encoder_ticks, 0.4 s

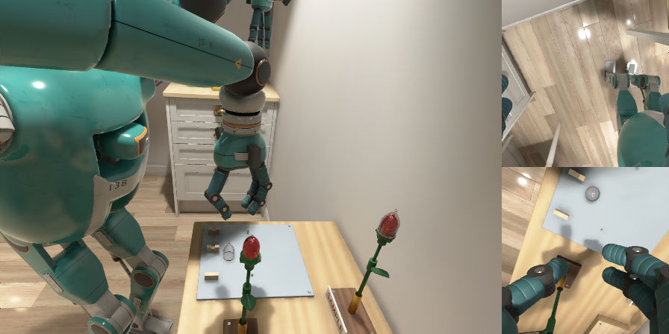R joints 139 59 -104 107 115 -76 19, 465 -111 179, 2 -3 -100, 65 76 -1, 29, tips 0 -24 145, 12 23 146, -12 23 147. L joints 150 2 83 100 -129 -114 7, 363 354 407, 0 0 -100, 0 -100 0, 126, tips 0 75 145, 12 -74 147, -12 -74 147. Torso joints 416. Base. Camera 570 -473 477, -20 85 -49, 96 27 7
3627,2722,869,3264,3354,1188,2264,29,0,-24,145,12,23,146,-12,23,147,3758,2070,2995,3185,586,747,2127,126,0,75,145,12,-74,147,-12,-74,147,416,0,0,2048

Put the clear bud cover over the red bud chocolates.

3536,2612,869,3297,3262,1294,2131,29,0,-24,145,12,22,146,-12,23,147,3760,2070,2994,3184,585,745,2127,126,0,75,145,12,-74,147,-12,-74,147,416,0,0,2048
